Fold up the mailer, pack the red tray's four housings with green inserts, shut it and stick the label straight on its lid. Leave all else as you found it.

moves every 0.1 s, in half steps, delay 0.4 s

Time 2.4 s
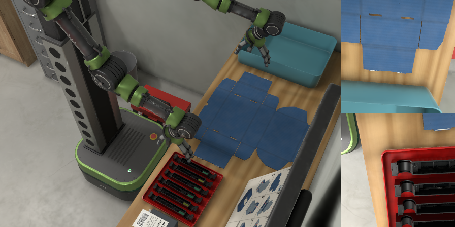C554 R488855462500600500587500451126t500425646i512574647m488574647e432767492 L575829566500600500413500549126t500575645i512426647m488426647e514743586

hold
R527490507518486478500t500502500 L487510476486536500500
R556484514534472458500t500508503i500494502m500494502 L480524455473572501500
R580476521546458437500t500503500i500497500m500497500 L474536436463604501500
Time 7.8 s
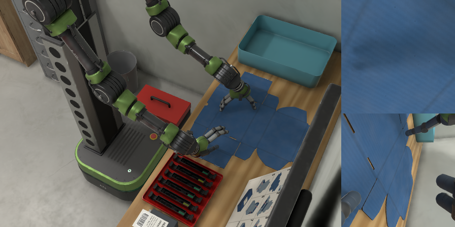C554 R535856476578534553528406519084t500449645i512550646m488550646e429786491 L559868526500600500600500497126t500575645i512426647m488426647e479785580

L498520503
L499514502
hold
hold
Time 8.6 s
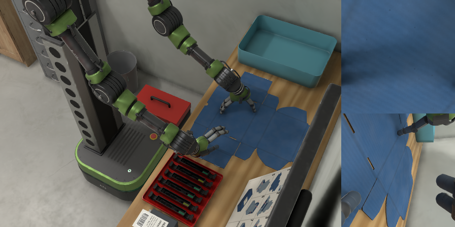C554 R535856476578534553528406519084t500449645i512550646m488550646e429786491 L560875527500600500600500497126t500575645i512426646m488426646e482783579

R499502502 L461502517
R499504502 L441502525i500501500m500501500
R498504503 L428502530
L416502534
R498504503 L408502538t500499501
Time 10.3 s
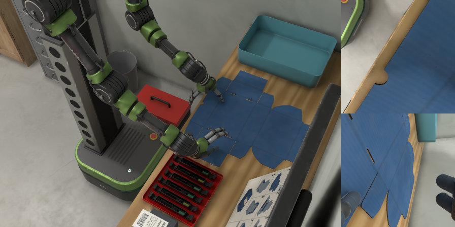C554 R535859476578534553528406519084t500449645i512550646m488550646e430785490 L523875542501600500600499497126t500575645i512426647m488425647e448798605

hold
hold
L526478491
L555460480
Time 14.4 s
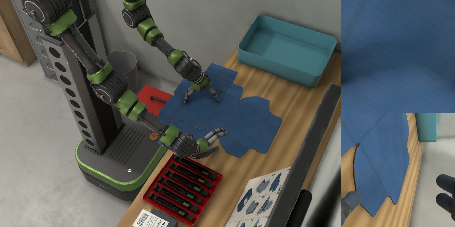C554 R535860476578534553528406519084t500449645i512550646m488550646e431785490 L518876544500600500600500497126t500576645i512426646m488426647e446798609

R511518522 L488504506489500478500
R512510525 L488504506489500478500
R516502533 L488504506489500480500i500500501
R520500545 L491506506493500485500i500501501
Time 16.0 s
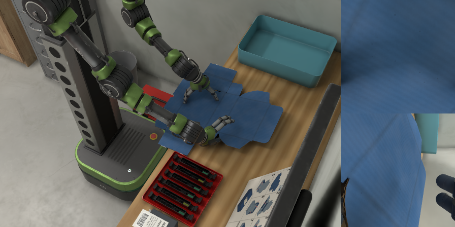C554 R543861493576534555523406525087t500446645i512550646m488550646e434785496 L518876544503600498600497498126t500576645i512426646m488426646e444798610

R393470560466468457500t500507500 Lt500497502
R396488555471472461500
R408500548477476467500t500507500 Li500501501m500502501
R436504533484484477500t500506501
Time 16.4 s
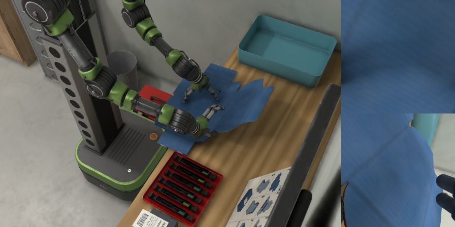C554 R533850499573533560502411546088t500445645i512551646m488551646e415794505 L517875544502600500600498497126t500575645i512426647m488425646e445798609

R469504517495494489500
R520498492507506507500
R565494469518516523500 Lt500498500m500503501
R598500453527526535500t500502500
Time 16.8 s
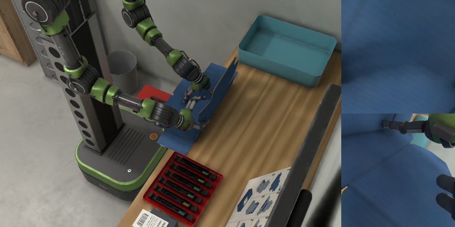C554 R518847508570529566476423559085t500448645i512551646m488551646e396798512 L517875544502600500600498497126t500574646i512426647m488425646e445798609

R612512444534532543500t500501500
R607532443537534545500t500499500 Lt500499500i500502500m500503501
R597548443538534543500
R571558442533528537500t500498499 Lm500504501
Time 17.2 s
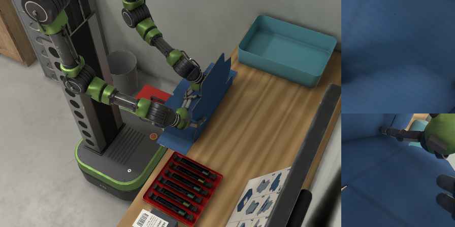C554 R516847509570527566473424559082t500451646i512551646m488551646e396798513 L517875544501600500600499496126t500574646i512426647m488425646e445798609

R550560442527522528500
R525546457516514519500t500498499
R511526474t500498500 Lm500504502
Lt500499501m500505502
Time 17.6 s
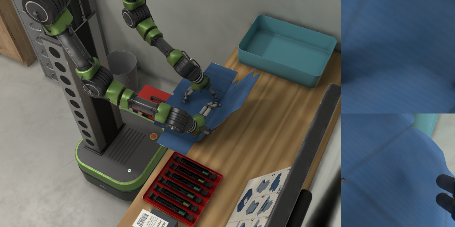C554 R535851499574531560503410543082t500451646i512551646m488551646e417794504 L518876544500600500600500497126t500574645i512426646m488425646e446798609

hold
hold
R499500502500500500500 Li500502501m500505502
hold
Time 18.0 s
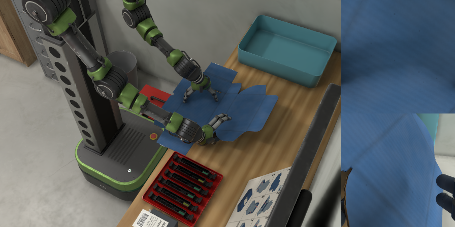C554 R541859492576533557517407531084t500450645i512551646m488551646e430787497 L518876544500600500600500497126t500575645i512426646m488425646e445798609

Lt500499500
R493500500494498501500
R464508489469484510500
R430518481443472519500 Li500502502
R411526485450486524500
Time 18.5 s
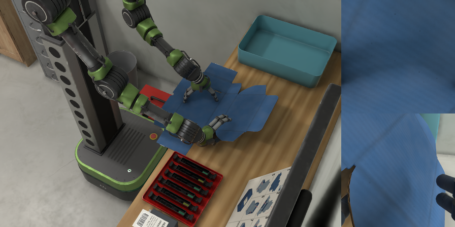C554 R541859491576534556519407531085t500448645i512551646m488551646e431786497 L517876544500600500600500497126t500575646i512426646m488426646e445798609

R411526495472510519500 Lm500506503
R425506506495520511500 Lt500500501i500503501
R441482515504516501500
R449458528508506496500
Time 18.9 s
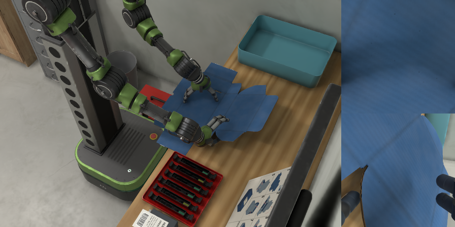C554 R537861490570544556520412543085t500448645i512551646m488551646e427788499 L518876544500600500600500497126t500575645i512426646m488425646e445798609

R453448540508500491500
R459446556510498490500 L498508503i500502500
R468450568511496488500 Lm500505501
R481462580512494489500 Lt500499500
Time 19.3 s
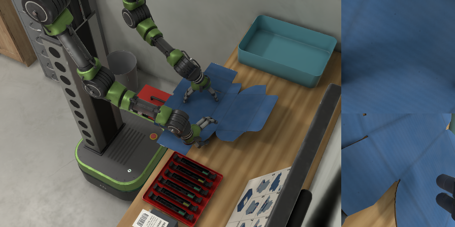C554 R525864490568556548529420552085t500448645i512551646m488551646e415794505 L517875544500600500600500497126t500575646i512426647m488426647e446798609

R495476584512492489500
R507494585512490489500 Li500501501
R517508580511488488500 Lt500499500m500504502
R527522567511488491500
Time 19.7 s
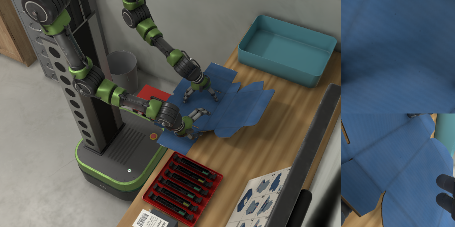C554 R518855497571550550525416548085t500448645i512551646m488551646e404797510 L517875544500600500600500497126t500575646i512427647m488426647e445798609

R537532552508490491500
R544544538507492493500t500501500 Lt500499500
R547550527
R535542517
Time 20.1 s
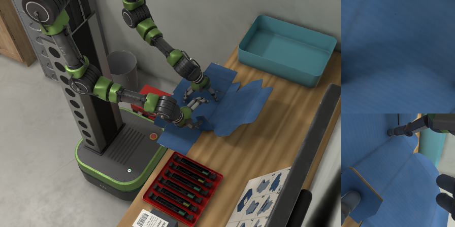C554 R518853510571542556518412544086t500448645i512551646m488551646e400798512 L517876544500600500600500497126t500575646i512426647m488426646e446798609

R514520507
R483482493499502502500 Li500502500m500505501
R456450479497506505500
R443440456493508507500
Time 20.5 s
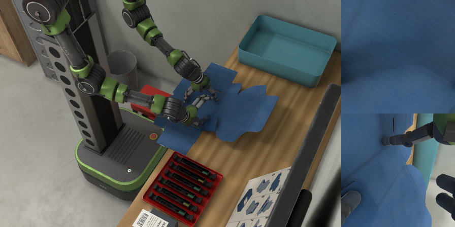C554 R525858517570537561512409541085t500449645i512551646m488551646e408796511 L517876544500600500600500497126t500575645i512426647m488426647e446798609

R443448439490510510500
R453470421489510509500t500499500 Li500502501
R456490416492514512500t500500501i500499500m500499500 L498504503t500499501m500504502
R432512451501530523500t500500501 L494490505
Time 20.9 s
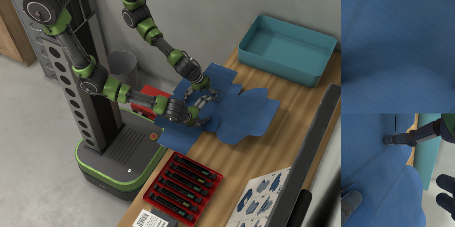C554 R524859517570537561513410541084t500449645i512551646m488551646e407796511 L518876544500600500600500497126t500575645i512426646m488426646e446798609

R404524494513550538500t500501500 L494474505500496500500
R387526544528570544500t500507499i500494500m500494500 L506470499502464504500i500501501
R387522572538580543500t500501499i500497500m500497500 L520470492503426507500i500499500m500499500
R390520585542584541500t500505500i500494500m500494500 L534480482504394505500m500497499
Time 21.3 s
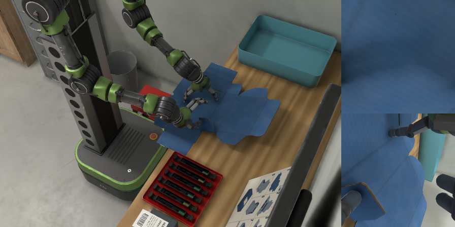C554 R516852506571544554520413544084t500449646i512550646m488551646e399798512 L517876544500600500600500497126t500575645i512426646m488426646e446798609

R396518586542582541500t500501500i500499500m500499500 L539490478503378502500t500501500
R396516586539580542500t500501500 L543498476503370499500m500498499
R395516588535576544500t500501500i500499500m500499500 L539504478502370494500
R390520592530572548500 L529514486503402492500
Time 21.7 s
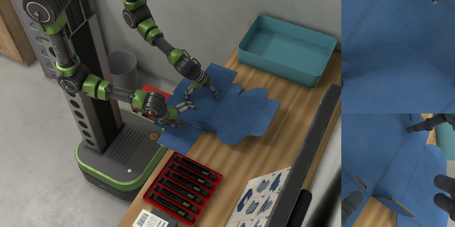C554 R501856509576554537549416523077t500453645i512547646m488547646e385798516 L518872544498600500599502511126t500575646i512427647m488430648e447798607

R387532592520566545500 L516526494503440492500
R403562581494548523500t500507500i500495500m500495500 L506530499503474495500
R424594564466528493500t500501500i500499500m500499500 L500528500504492498500
R466598535446504458500t500501500i500499500m500499500 L500520500504498498500
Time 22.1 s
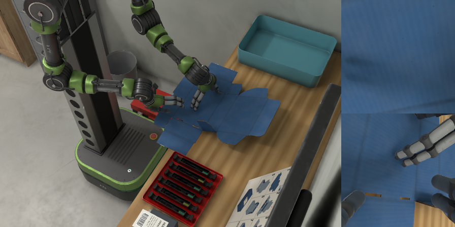C554 R486859522574565516567428480074t500454645i512545646m488545646e371797517 L524872541497600499570503571126t500576646i512427647m488427647e459795593

R509580508439484433500t500498500 Lt500499500
R536542493447474429500
R544510489459474440500
R533494491476480461500 Lt500499500
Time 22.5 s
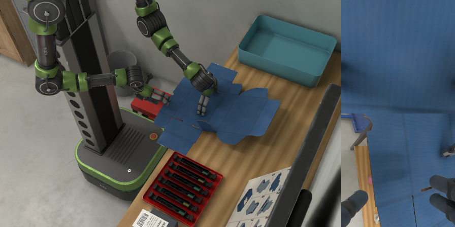C554 R470868535565576495568439458067t500458645i512542646m488542646e364795509 L527875540500600500550500587126t500576646i512426647m488426646e464792586

R519490494488490479500
hold
R504498498
hold
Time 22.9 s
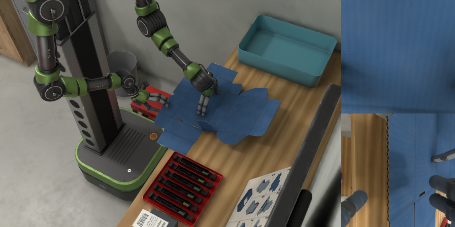C554 R473877535587546482544411486069t500456645i512543646m488543646e367795503 L527876540500600500550500587126t500576645i512425646m488425646e465792586

Lm500502501
Lt500498501i500502501
R500500500
R500496500
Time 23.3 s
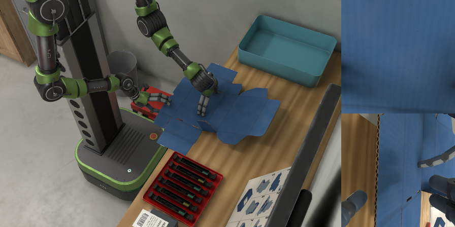C554 R475876534591537484537407493069t500456645i512543646m488543646e368795502 L527876540500600500550500587126t500576645i512425646m488425646e465792586

R497486501500498500500
R494472501
R492458502 Lm500502502
R493446503499500497500 Li500503501
R501434498 Lt500497501m500503502
R512428494498500496500 Lm500503501
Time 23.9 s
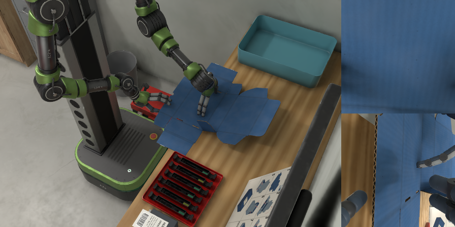C554 R475874534591537484537407493069t500456645i512543646m488543646e367795502 L527876540500600500550500587126t500576645i512425646m488425646e465792586

R524428487499500494500t500502500
R534432482t500504500
R542442478t500507500
R550452474499500494500t500509500 Lm500503501
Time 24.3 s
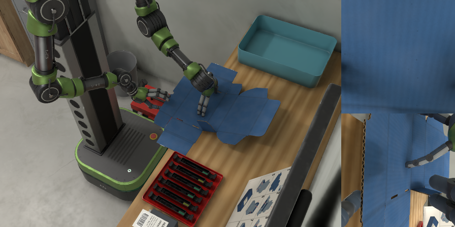C554 R474868534592537485536407494071t500454646i512543646m488543646e364794500 L527876540500600500550500587126t500576645i512426646m488425647e465792586

R557466471t500510500 Li500504502
R559476471499500494500t500510500 L495516504504502498500
R560488469499502494500t500510500 Lt500497502m500504501
R559498471t500510500 Li500505502
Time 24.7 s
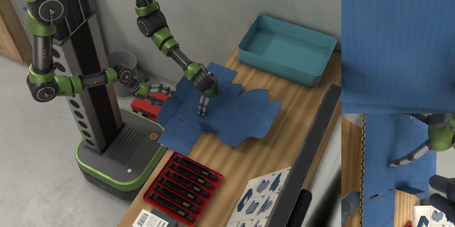C554 R479856531592535485535406494075t500450645i512543646m488543646e361793501 L527875539500600500549500587126t500575645i512425646m488425647e465792586

R557508471499500494500 L495514504
R551514475499500494500t500508500 Li500505502
R543520476
R534520482t500503500 Lt500497501
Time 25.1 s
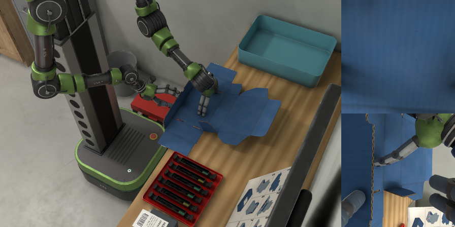C554 R487853526593533484533406494071t500454645i512543646m488543646e363794506 L527876539501600500549500587126t500575645i512425646m488425646e465792586

R522516489t500501500
R508506496t500500501 Lm500504502
R487490508t500499500 Lm500505502
R468480519499500502500t500498500 Li500506503
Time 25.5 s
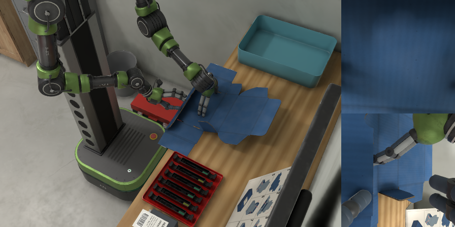C554 R494855522594531484531405495065t500461645i512543646m488543646e367796510 L527876539501600500549500587126t500575646i512425646m488425646e465792586

R447478531t500498500
R432488538501500503500t500497500
R418508545501500503500t500496500
R422520543501500503500t500496500 Lm500505502
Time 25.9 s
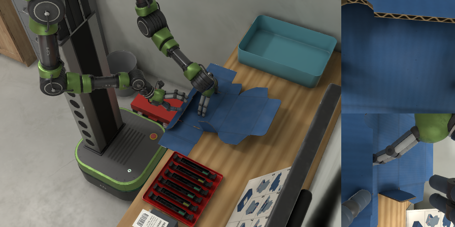C554 R495855522594531484531405495065t500460645i512543646m488543646e369796511 L527876539501600500549500587126t500575646i512425646m488425646e465792586

R445518530 Li500506502
R470512516
hold
Lt500497501i500506502m500505502
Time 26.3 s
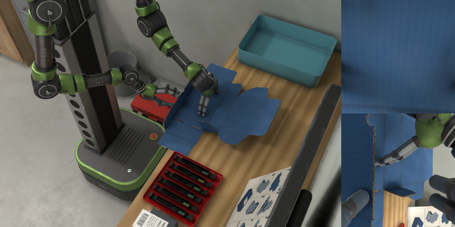C554 R484854528593533484532405494068t500458645i512543646m488543646e363794505 L527876539501600500549500587126t500575646i512425647m488426646e465792586

hold
Li500507502
Lt500497501
hold
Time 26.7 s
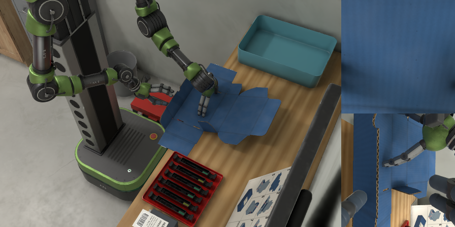C554 R479856531593533484533406494070t500456645i512543646m488543646e361793501 L527876539500600500549500587126t500575646i512425647m488426646e465792586

R503502502
hold
hold
Li500507503
Lm500506502
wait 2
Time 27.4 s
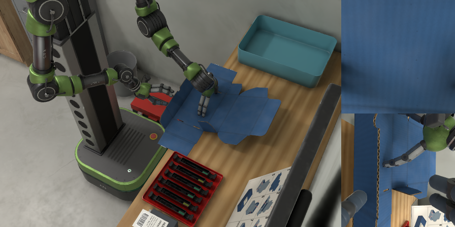C554 R479856531593533484533406494070t500456645i512543646m488543646e361793501 L527876539501600500549500587126t500575645i512426646m488426646e465792586

R487514476504492512500
R474526453506484519500
R468532430505478521500 Lm500506503
R469528422501474516500 Lt500496502
R473524420499476509500
R482516424498478503500
R506502436497474501500
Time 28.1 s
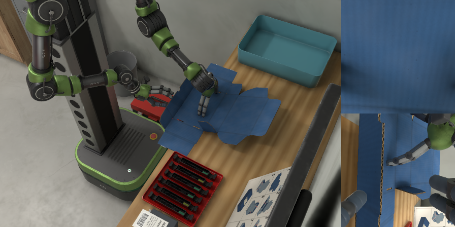C554 R478858529592538487537407494070t500456645i512543646m488543646e359792502 L527876539500600500549500587126t500575645i512426646m488426646e465792586

R532486450498468499500
R560474466498454499500
R572470480498442499500
R582470498498432499500 Lm500506502
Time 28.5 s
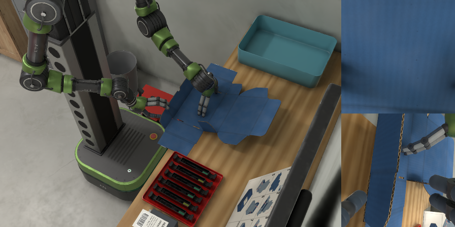C554 R473862517590544500544410499070t500456645i512543646m488543646e351790515 L527876539501600499549500587126t500575645i512426647m488426647e465792586

R582472515498428499500t500501500
R575478535502424494500
R565486550506424492500
R552496562508426488500
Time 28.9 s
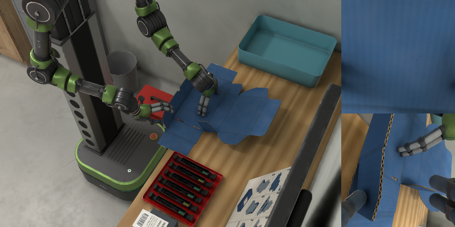C554 R480860510588544519543410508070t500455645i512543646m488543646e359793524 L527876539501600499549500587126t500575645i512426647m488426647e465792586

R536504571511428488500
R519512574512430489500t500502500 Lm500505502
R503518573514436490500 Lm500505501
R489522565510452492500
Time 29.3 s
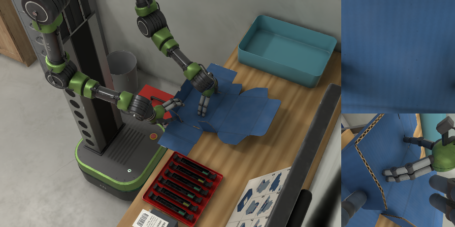C554 R492856514575542551534409524070t500455645i512543646m488543646e377798520 L527876539501600499549500587126t500575645i512426647m488426647e465792586

R481522555509472494500
R480516540t500500501
R489508519
R504492483496504502500 Lm500505502
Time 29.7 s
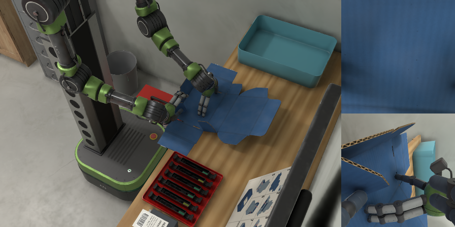C554 R496857526552534578519406528069t500456645i512543646m488543646e392798515 L527876539500600500549500587126t500575645i512426647m488426647e465792586

R519478452492508504500 Lt500495502
R515470425487516508500
R500470412484524509500
R474478411484526509500t500499499
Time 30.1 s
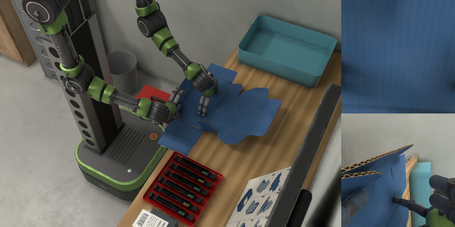C554 R493860533543529585513404526069t500457646i512543646m488543646e394798514 L527876539500600500549500587126t500575645i512426647m488426646e465792586

R453490409484522509500
R440508400477510508500t500505499i500495500m500495500
R438526386467496506500t500514498i500489499m500489499
R436538378458486508500t500503500i500497500m500497500
